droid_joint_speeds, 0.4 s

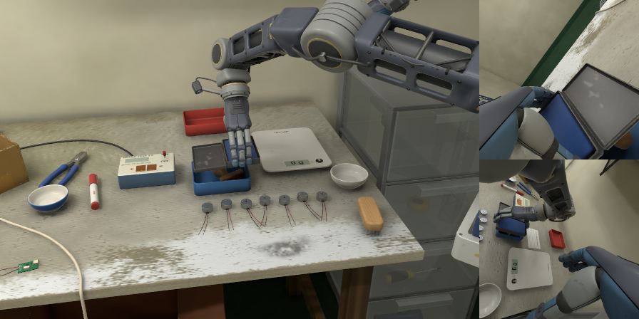R joints -19 0 2 131 -43 18 58, 591 -15 296, 0 0 -100, 100 0 0, 81, tips 13 -10 103, 18 89 104, 3 90 105, -11 90 102. L joints 7 73 32 48 130 -100 -24, 784 160 89, -1 0 -100, 70 -71 0, 81, tips 12 20 98, 18 -99 99, 4 -98 101, -10 -99 97. Torso joints 517. Camera 218 869 574, 54 -69 -49, -80 -60 -2

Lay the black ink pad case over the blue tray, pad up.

[0.00, 0.00, 0.00, 0.00, 0.00, 0.00, 0.00, 0.00, 0.000, 0.000, 0.000, 0.000, 0.000, 0.000, 0.000, 0.000, 0.000, 0.000, 0.000, 0.000, -0.15, 0.22, -0.03, -0.51, -0.04, -0.16, -0.19, 0.00, 0.000, 0.003, 0.000, 0.000, 0.000, 0.000, 0.000, 0.003, 0.001, -0.002, 0.002, 0.001, 0.000]
